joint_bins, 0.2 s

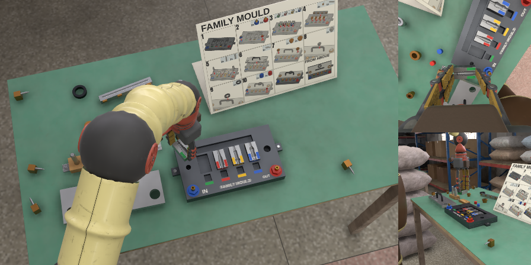R joints 52 18 33 95 2 33 32, 366 -418 136, 1 1 -100, -100 -8 -1, 55. Torso joints 284. Base. Camera -99 -149 1433, 33 -23 -91, -56 -83 1

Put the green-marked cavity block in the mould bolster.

141 135 130 123 127 123 166 88 128 128 128 128
